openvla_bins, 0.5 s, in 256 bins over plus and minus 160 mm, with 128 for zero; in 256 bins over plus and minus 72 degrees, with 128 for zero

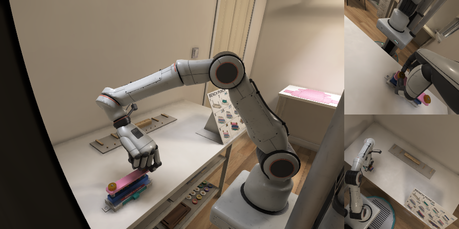R -114 214 799, -7 91 41, 86 26 -44, 12, tips 24 43 154, 25 89 157, 9 64 89, -15 61 79, -32 59 73. Base. Camera 1406, 7 -91 -41

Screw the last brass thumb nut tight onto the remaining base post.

128 128 128 128 128 128 37 127 124 128 127 133 128 128 127 136 128 125 134 128 126 133 128 128 128
